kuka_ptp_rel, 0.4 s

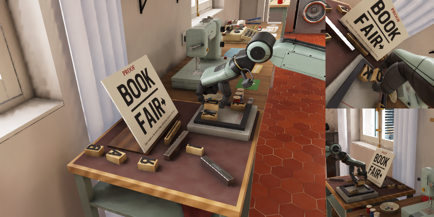R joints 20 6 96 -12 -57 -8, 604 -233 78, 2 -31 -95, 96 -27 11, 28, tips 19 24 149, 20 88 150, 8 54 76, -13 52 67. Torso joints 740. Base. Camera 628 632 484, 16 -88 -44, -99 -14 -6

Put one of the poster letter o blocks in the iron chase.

PTP_REL {A1 0.40, A2 -1.70, A3 0.14, A4 -0.33, A5 4.09, A6 0.57}
GRIP(12.7)
